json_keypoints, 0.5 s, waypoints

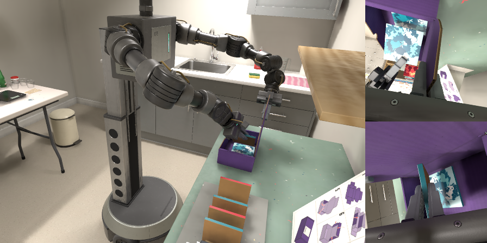R 602 -127 977, 53 53 -66, -3 -77 -64, 9. L 668 0 1029, -3 -71 -71, 100 -4 0, 3. Base. Camera 651 -1079 1491, -30 84 -45, 93 36 5
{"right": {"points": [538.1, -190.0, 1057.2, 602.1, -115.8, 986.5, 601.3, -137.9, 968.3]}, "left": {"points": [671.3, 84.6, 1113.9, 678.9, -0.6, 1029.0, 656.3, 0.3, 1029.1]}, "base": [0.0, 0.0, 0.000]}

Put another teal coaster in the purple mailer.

{"right": {"points": [541.5, -177.8, 1027.4, 606.1, -96.9, 962.9, 604.9, -130.3, 934.7]}, "left": {"points": [670.7, 84.7, 1114.6, 677.1, -0.8, 1030.0, 656.8, 0.1, 1030.0]}, "base": [-0.1, 0.0, 0.000]}
